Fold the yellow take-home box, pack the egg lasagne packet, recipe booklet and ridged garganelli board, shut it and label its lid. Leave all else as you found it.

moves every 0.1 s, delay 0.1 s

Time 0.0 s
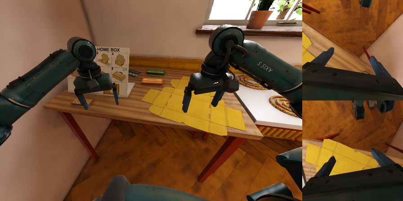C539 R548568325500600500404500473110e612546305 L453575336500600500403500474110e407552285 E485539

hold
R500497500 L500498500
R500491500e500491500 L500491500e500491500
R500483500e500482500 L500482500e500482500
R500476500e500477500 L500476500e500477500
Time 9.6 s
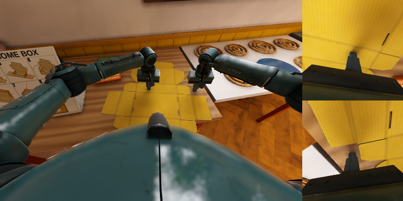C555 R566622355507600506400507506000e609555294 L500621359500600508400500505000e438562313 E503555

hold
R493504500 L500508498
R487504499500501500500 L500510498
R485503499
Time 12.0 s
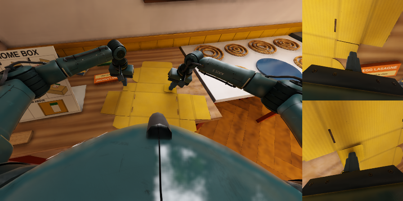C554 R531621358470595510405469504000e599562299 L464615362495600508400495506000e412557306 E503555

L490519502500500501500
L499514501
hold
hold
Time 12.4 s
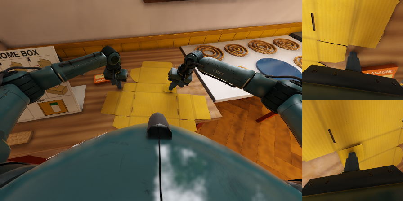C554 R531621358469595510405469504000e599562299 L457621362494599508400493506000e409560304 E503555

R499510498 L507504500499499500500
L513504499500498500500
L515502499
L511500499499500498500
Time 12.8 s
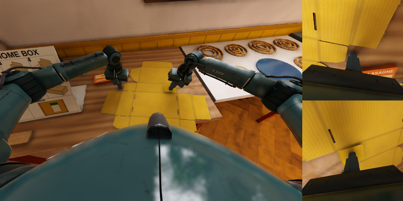C554 R532621358470595510405469504000e600562299 L458621362493599508400492505000e410560305 E503555

L506492500499500489500
L507483500499501478500
L512479500499502472500e476499484
L517480500498502471500
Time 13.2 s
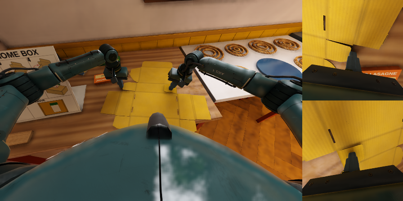C555 R531621357470595509405469504000e600562299 L460618362507599507400507505000e406560302 E503555

L528481499498502476500
L538484498499502485500
L549493497500501494500
L548501499500500501500
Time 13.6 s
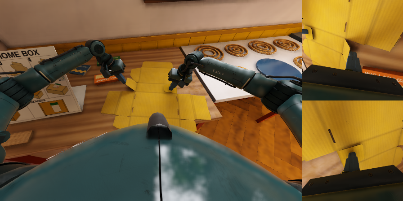C554 R532621358470595510405469504000e600562299 L470610361539592504408538507000e403561299 E503555

L544513498500500504500
R499508498 L537523499500499505500
R499501499499499500500 L524525499500499504500
R500493501499498499500 L511519500500500504500e513502506
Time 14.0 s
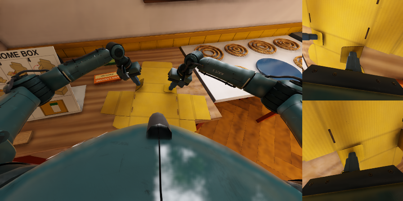C554 R531621357469595510405469504000e599562299 L488614360535594505406534507000e415564305 E503555

R506483501499498496500 L496497501501500506500
R515475500500500493500 L484477501501499509500
R529475498500501488500 L470471502501499512500
R538475500500501486500 L462476503501499514500
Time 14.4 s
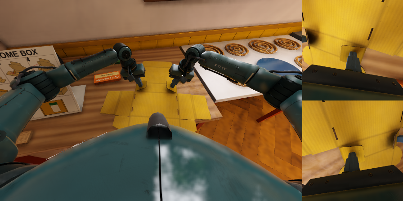C555 R534614357475596508403475503000e600558299 L488614360526596506403525506000e417561307 E503555

R532468510503501489500 L459486511504499512500
R517463522506501493500 L462496520507499508500
R496479535508501495500 L467504531509499505500
R478503543508501496500 L474507539509499505500
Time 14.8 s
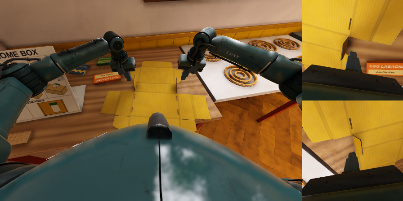C555 R546601362490599513401490504000e603549300 L471607365510599512401509506000e411555307 E503555

R468521545509501496500 L483510545509499505500e514497508
R466526544509501496500 L491511547509499505500e523498511
R466527541509501496500 L496511545510499505500e527499512
R468526538510501496500 L497512542510499505500
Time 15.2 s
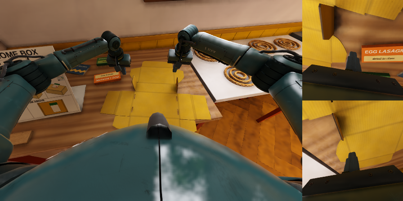C555 R535606380496597524400495504000e585550308 L463611382502597524400501505000e416554309 E503555

R474528531509500497500 L497516533509499504500
R482528523508500497500 L499520521508499504500
R490526512 L500520510
R496520504 L501516504
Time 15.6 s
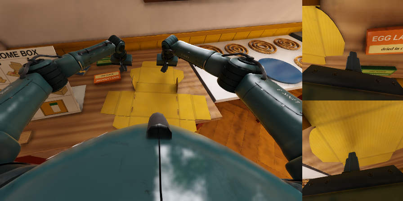C555 R524617393501594535400500505000e564554311 L461617396496593536400494503000e426556312 E503555

R500512501501500500500 L501509501
R500506500 L501504500
R500506500 L501504500500500500500
hold
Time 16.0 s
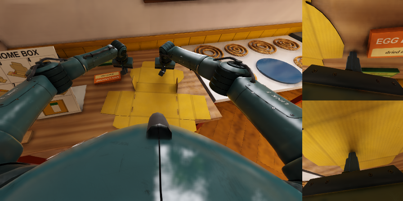C554 R523622394502593538400500505000e560556311 L461621398495593538400493502000e428558313 E503555

L503504500
R500508500 L514504500
R500510500 L525504500
L524503501
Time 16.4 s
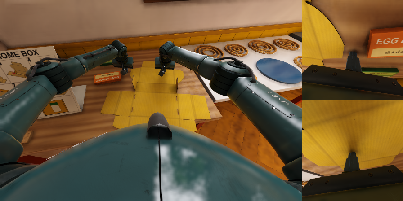C554 R524622394502593538400500505000e561556311 L463621398494592538400493502000e429558313 E503555

L513501501499502498500
L509494501499505488500
R499510500 L510487501499508479500
L514482501498511473500
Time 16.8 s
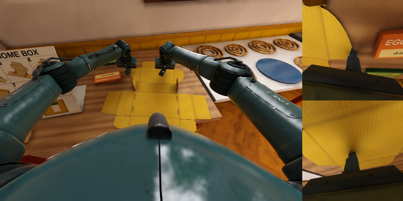C554 R524622394502593538400501505000e561556311 L467620398499593537400498504000e430559313 E503555

L519482501498512472500
L526484500499509477500
L534486499500506485500
L543495498500503494500e515499505
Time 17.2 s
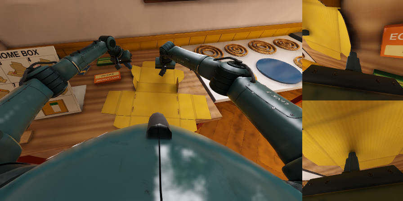C554 R524622395503592538400501505000e561556311 L471612398536587533407532517000e424560311 E503555

L548506497500501500500
L544520497499499504500
R500507499 L533521498500498504500
R509494498499500500500 L521526499500498504500
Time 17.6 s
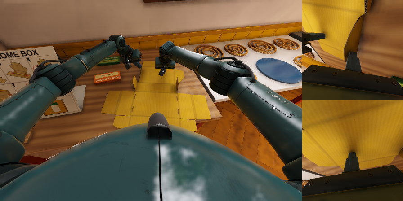C554 R524622395503592538400501505000e560556311 L487612397538586533408534519000e431560313 E503555

R522481497499501499500 L511526499500499504500
R541480498500501498500 L504516499500499503500
R555491497500501498500 L501510498
R561500497499501498500
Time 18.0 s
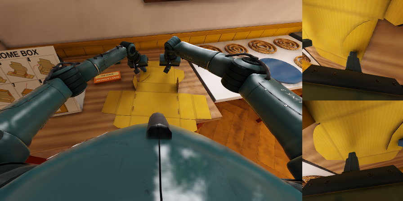C554 R533615394504592538400502506000e571553311 L493619397533588535406529517000e438562313 E503555

R559502497499501498500
R550507497499501498500
R540513498500502498500
R523518500500501499500
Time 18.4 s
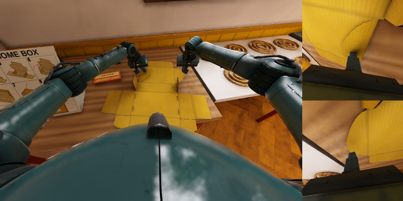C554 R557616392508593537400505507000e588552307 L493619397533588535406529517000e438562313 E503555

R509519501
R501513501
R500505501
L501510498
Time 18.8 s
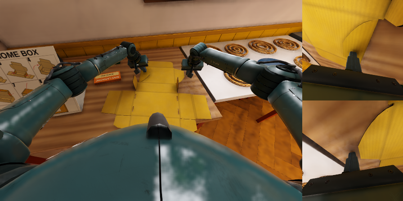C554 R563622392509592537401506508000e590555306 L493619397533588535406529517000e438562313 E503555

hold
R498503501
R490504502
R482504503
R482503503
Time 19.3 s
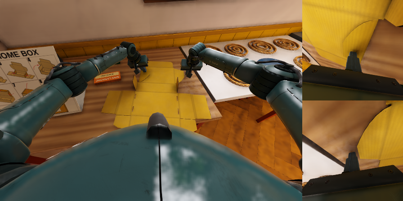C554 R561622392509592537401507508000e589555306 L493619397533588535406528517000e438562314 E503555

R490501503500500502500
R490494503500496511500
R489487503501491521500
R485482502502489528500
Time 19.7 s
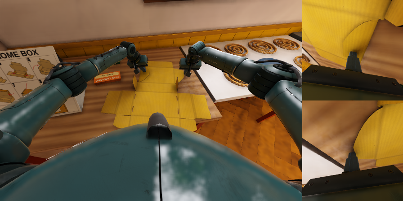C554 R559621392501593537400499506000e588555306 L493619397532588535406528517000e438562313 E503555

R481482502502488529500
R473483503502491522500
R465486503502494514500
R456495503501497506500
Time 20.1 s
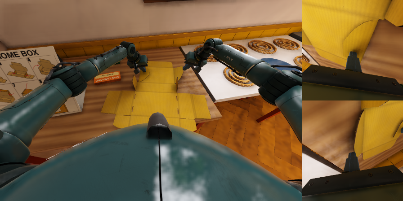C554 R554612394467587538406467493000e596557303 L492619398532588535405528516000e438562314 E503555

R453507503499499500500
R457521504499501496500
R468520504500502496500 L503509498
R479524502500502496500 L504503499
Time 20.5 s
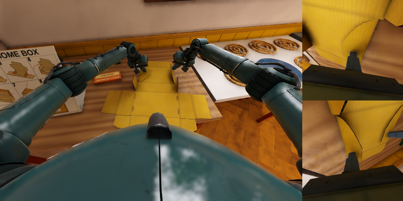C554 R537614394467587538406467492000e588557306 L493619397532588535406528517000e438562313 E503555

R489523501499501496500 L504495500
R496514501 L499486501499500503500
L491480501500498507500
R499506499 L478480502501496511500
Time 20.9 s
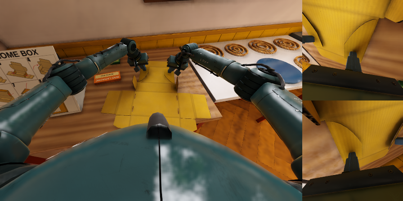C555 R533620395471588538404471494000e581559308 L492615397529589534404525516000e438560314 E503555

L471479501500495513500
L474469491498496509500e479480502
L484462478495498505500e474478500
L496469463493499503500e474484497
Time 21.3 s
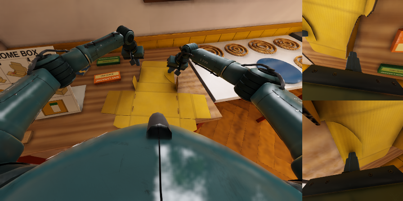C555 R533620395471588538404471494000e581559307 L482603394514593535401511510000e432554315 E503555

L510481451493500503500
L520494444493500502500
L526502441493500502500
L527507438492500502500
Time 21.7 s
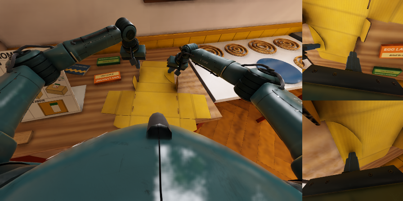C555 R533620395471588538404471494000e581559308 L487596374510596526401508509000e423550313 E503555

L525509438492500503500e503505500
L516515437492499503500e499507498
R499505499 L509520437492500502500
R500502499 L504522438492500502500
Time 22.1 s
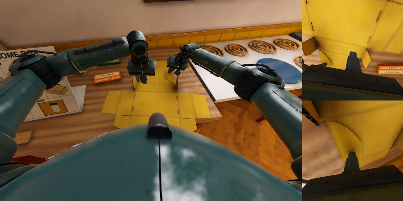C555 R533621395471588538404471494000e580559307 L496601348506598517400505507000e423553312 E503555

R502497499499501499500 L502521440493500502500
R507488499499502496500 L502520443493499502500
R514480499499503493500 L502519446492499502500e501513496
R524478498499505489500 L502517452492500503500
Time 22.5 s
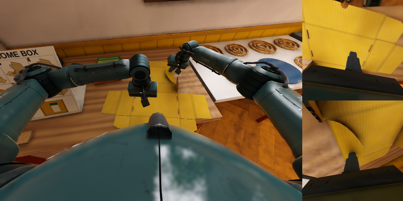C555 R535617394475589538403475496000e582557307 L497609323503600508400502506000e421560309 E503555

R532480495499505487500 L501517458493500503500
R536488481497504490500 L501520469
R536497464494502494500 L501522481
R532503450492501497500e545501477 L501520492
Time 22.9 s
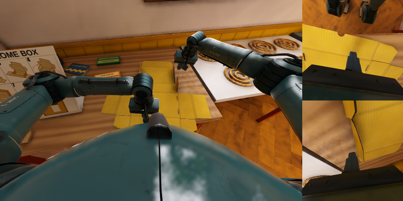C555 R548610388492593536401490502000e590551307 L497617308500600501400500506000e422565308 E503555

R524504442492500497500 L500515497
R515505436492500497500 L499508500
R509507432492501497500 L499506500
R506508431491501497500
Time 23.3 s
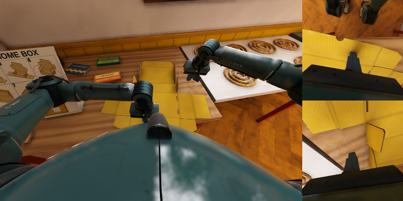C555 R557612364496596526400495504000e608551296 L497622307500600501400500506000e422568307 E503555

R506507431491500497500
R505506432491500497500
R505507434491501497500
R505507437491501497500
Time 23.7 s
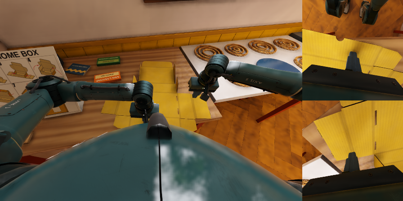C555 R560614335501599515400500505000e619550286 L497621306500600501400500506000e422568307 E503555

R505506441491501497500
R504505446491500497500
R503506452492500498500
R503512463494500499500
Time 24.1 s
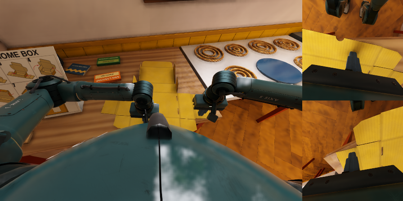C555 R562616311506600504400506506000e625551278 L497621306500600501400500506000e422568307 E503555

R502518475496500499500
R501519488
R499516496
R500509500
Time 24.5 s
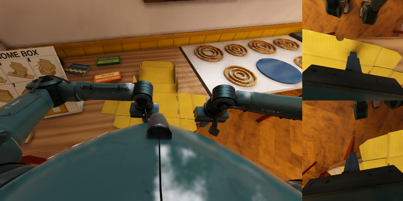C555 R563623302507600500400507506000e627553274 L497621306500600501400500506000e422568307 E503555

hold
hold
hold
R490500502 L499507500
R481500504 L499508500
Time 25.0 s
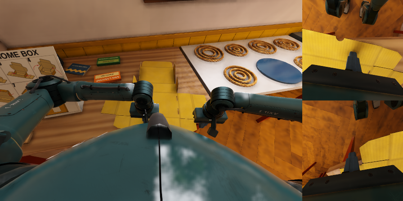C555 R563624302507600500400507506000e627554274 L497621306500600501400500506000e422568307 E503555

R484499504
R492496502500500502500
R492489501501499512500
R491481501501499522500
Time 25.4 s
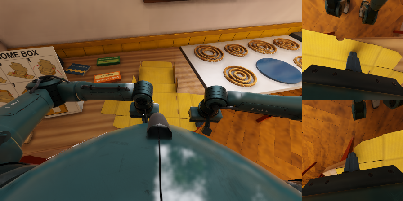C555 R559624303508600499400508506000e624556278 L497621307500600501400500506000e422568307 E503555

R487479501502499529500
R483480501502500530500
R474481502502500524500
R464483502501500515500e498500506
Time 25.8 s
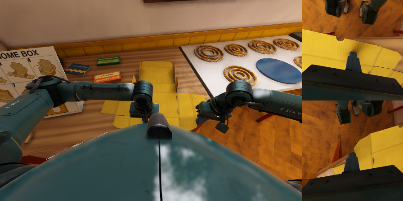C554 R555616303473596501404473505000e633550264 L497621307499600501400499506000e422568307 E503555

R457491503e486508529
R455500503500500499500e477514542
R457513503500500496500
R464522503500500495500
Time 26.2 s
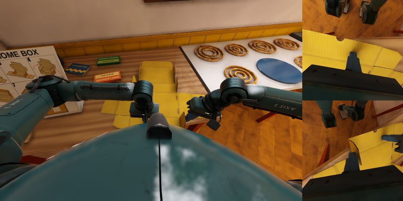C555 R539611304462592502408462505000e628552273 L497621307500600501400500506000e422568307 E503555

R476525502500500495500
R488518501500500495500
R503497500499500494500
R516478499499500492500 L499506500
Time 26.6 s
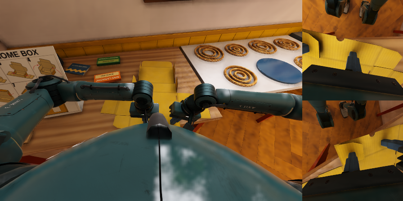C555 R528620304469595502405469505000e617560285 L497621307500600501400500506000e422568307 E503555

R530472499499500488500 L494494500
R537474501499500486500 L486482501499500501500
R531476517500500489500 L473481502500500502500
R519480534502500493540 L461490503
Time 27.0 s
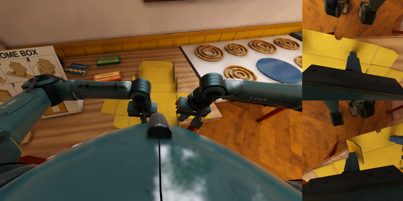C555 R538610304485599501401485505000e619552285 L494618306499600500400499506000e420566306 E503555

R503491547502500496540 L453498504500500502500
R489503550502500496540 L452499504
R473514539502500496540 L453500503500500502500e460485476
R459521525503500496540 L455500502500500502500e463484475
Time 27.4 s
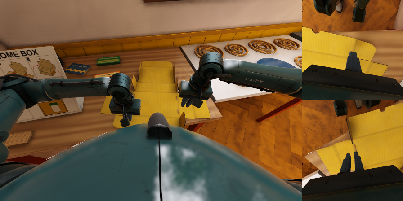C555 R541606322492600503400492505017e614549291 L476615308497600500400497506000e403561299 E503555

R454525515503500496540 L458500502500500502500
R455525512503500497540 L462502502500500502500
R463525509503500497540 L471510502
R472525507503501498538 L482517501
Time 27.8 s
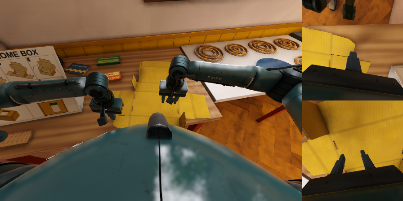C555 R524615330498600506400498505053e596554303 L458615308494600501400494506000e389555288 E503555

R485523504 L492517501500499501500
R495518501501500500500 L498513501
R500514500 L500508500
hold
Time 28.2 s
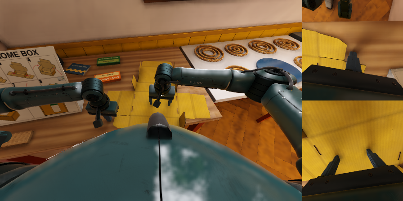C554 R515622332500600510400499505087e586558306 L454622309493600501400493505000e387557285 E503555

R504514499499500500500
hold
L502503500
L511504500
L520504499
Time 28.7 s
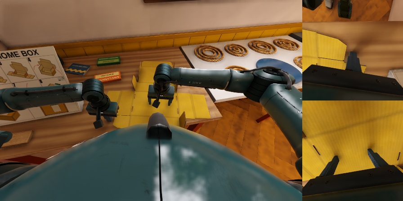C554 R515622332500600509400500505089e586558307 L454622309493600501400493505000e387557285 E503555

L520502498499500499500
L513499499499500497500
L510492500499500487500
L510483501499500477500
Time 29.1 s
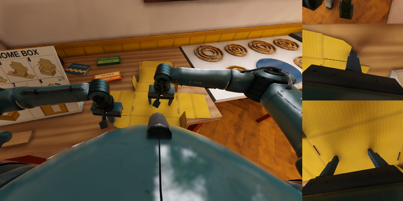C554 R515622332501600509400500505090e587558306 L458622308492600500400492504000e390559288 E503555

R502514499 L513479501499500470500
L518479501499500469500
L528480500499500476500
R500501501500500500500 L495509502500500511500
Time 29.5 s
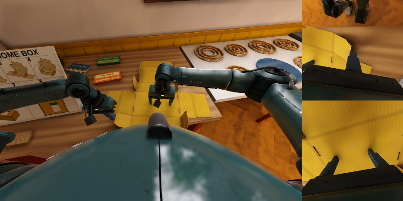C554 R516622333501600509400500505090e587558306 L461614308527596498404527504000e380553275 E503555

hold
hold
hold
hold
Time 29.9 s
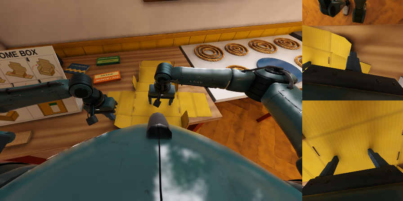C555 R516622332501600509400500505090e586557306 L459616308517598498402517504000e382554278 E503555

hold
R502506500500498500500 L497508498501499504500
R504510501500497500500 L495515497502498507500
R504511501 L498514498501498505500
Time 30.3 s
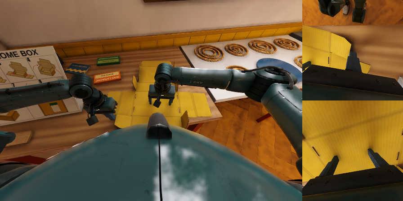C555 R516622332500600509400500504090e587558306 L459617308515599499401515503000e382555278 E503555

L502509500
L506504501
R504511501500498500500 L508500501500500499500
L506493501500500494500
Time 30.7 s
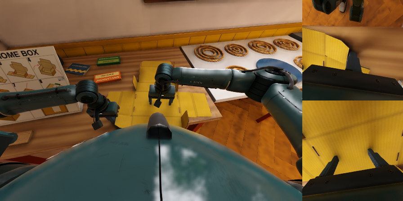C554 R516622333500600509400500503090e587558306 L460622307511599500401511501000e384558280 E503555

L506486501499500487500
L510480501499500481500
L516479500500500480500
L524480500500500486500
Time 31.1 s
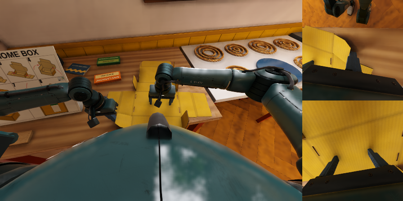C554 R516622333500600509400500503090e587558306 L463616307527596500404527501000e380555275 E503555

L533483500500500492500
L541491501500500498500e522512532
L544500500500500503500e533517541
L542513500500500505500e538521539
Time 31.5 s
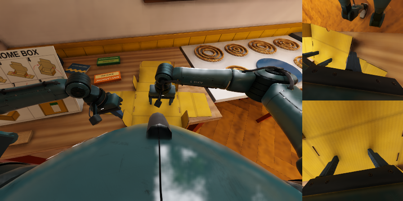C554 R516622333500600509400500503090e587558306 L475609307540592500409540502000e383556280 E503555

L536523500500500505500
L524525500499500505500
L512519500500500505500
L497498501500500506500
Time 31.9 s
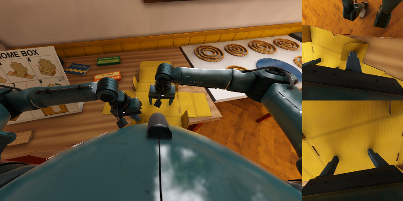C554 R516622333500600509400500503090e587558306 L490617307533594500406533501000e398565293 E503555

L485478502500500508500
L472471503500500512500
L463474502500500515500
L462472502500500514500
